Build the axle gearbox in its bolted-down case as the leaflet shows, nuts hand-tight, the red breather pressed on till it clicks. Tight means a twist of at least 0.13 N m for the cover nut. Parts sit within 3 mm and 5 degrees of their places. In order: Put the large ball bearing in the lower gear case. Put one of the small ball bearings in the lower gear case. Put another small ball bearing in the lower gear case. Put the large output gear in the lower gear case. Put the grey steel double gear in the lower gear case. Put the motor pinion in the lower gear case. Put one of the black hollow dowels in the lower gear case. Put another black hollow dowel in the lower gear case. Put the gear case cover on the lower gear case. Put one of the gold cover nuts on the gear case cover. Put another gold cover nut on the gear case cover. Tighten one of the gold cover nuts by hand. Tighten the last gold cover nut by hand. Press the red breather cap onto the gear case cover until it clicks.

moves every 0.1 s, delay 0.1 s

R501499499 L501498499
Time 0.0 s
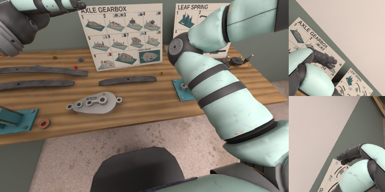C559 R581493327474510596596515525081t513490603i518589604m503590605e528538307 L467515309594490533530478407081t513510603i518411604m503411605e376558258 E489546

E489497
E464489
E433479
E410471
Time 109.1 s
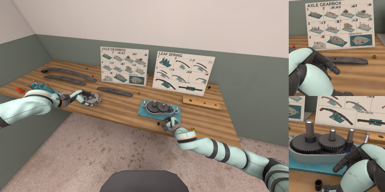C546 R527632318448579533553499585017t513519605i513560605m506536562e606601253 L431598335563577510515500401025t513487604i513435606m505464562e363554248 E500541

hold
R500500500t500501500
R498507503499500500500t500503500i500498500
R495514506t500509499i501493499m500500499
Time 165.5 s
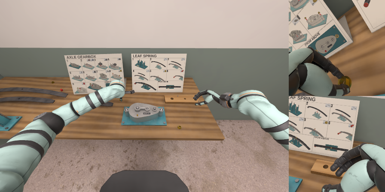C546 R568598330437576514521500598026t512520605i518558605m504559605e623582237 L461622358501600501540500409005t513473605i515449606m505462553e408584293 E500541

L522481463e508502503
L520493467499498500500
L515503473
L508504484500499501500
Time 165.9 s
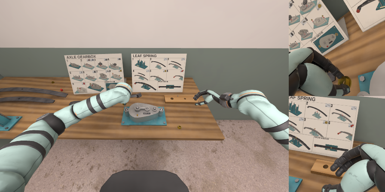C546 R568598330437576514521500598026t512520605i518558605m504559605e623582237 L469617343501600501544500410005t513473605i515449606m505462553e411586293 E500541

Lt504484495
L499499499499500500500
hold
hold
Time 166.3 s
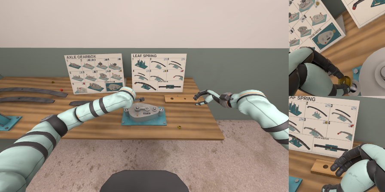C546 R568598330437576514521500598026t512520605i518558605m504559605e623582237 L471618340500600500544500410005t514473605i515449606m505462553e412586292 E500541

L500498498
L500498497
L500499496
L499501497
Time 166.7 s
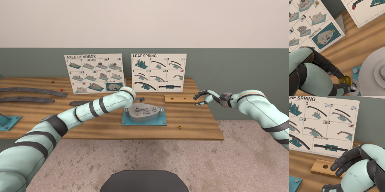C546 R568598330437576514521500598026t512520605i518558605m504559605e623582237 L471618340500600500544500410005t515473605i515449606m505462553e412587292 E500541

L499503498
L499504499
L499505499
L499505499
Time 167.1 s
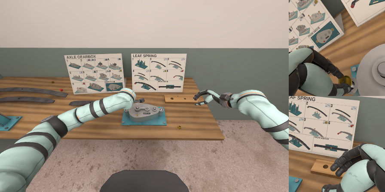C546 R568598330437576514521500598026t512520605i518558605m504559605e623582237 L471620340500600500544500410005t515473605i515449606m505462553e412587292 E500541

L499507498
L499510498
Lt499485495i501516494
hold
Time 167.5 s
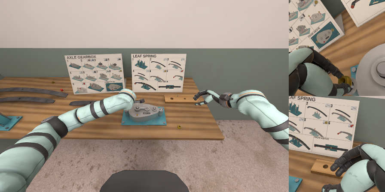C546 R568598331437576514521500598026t512520605i518558605m504559605e623582238 L471621341500600501544501410004t515472605i514448606m505462553e412588292 E500541

hold
hold
hold
hold
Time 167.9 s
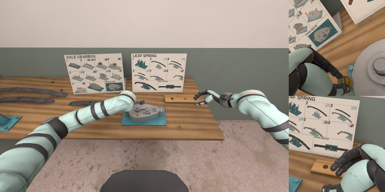C547 R568598330437576514521500598026t512520605i518558605m504559605e623582236 L471623339500600500544500410004t513472604i513448606m505462553e412589291 E500541

L500493498
L500487498
L499484498
L500485498
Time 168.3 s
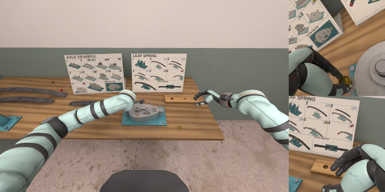C547 R568598330437576514521500598026t512520605i518558605m504559605e623582236 L471620339500600500544500410004t513472604i513448606m505462553e412587292 E500541

L500490499
L499496500
hold
hold
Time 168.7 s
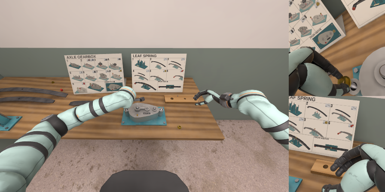C546 R568598330437576514521500598026t512520605i518558605m504559605e623582237 L471617340500600500544500410004t513472605i513448606m505462553e412586293 E500541

hold
hold
L491495511
L483494525500501500500
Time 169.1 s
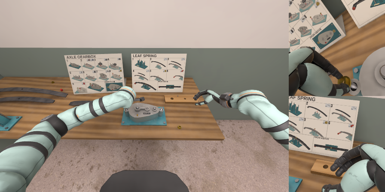C546 R568598330437576514521500598026t512520605i518558605m504559605e623582237 L470616342500600500544500410004t513472605i513448606m505462553e411586293 E500541

L479504532500502499500
L478515534500502499500
L477522534501502500500
L478525533501503500500
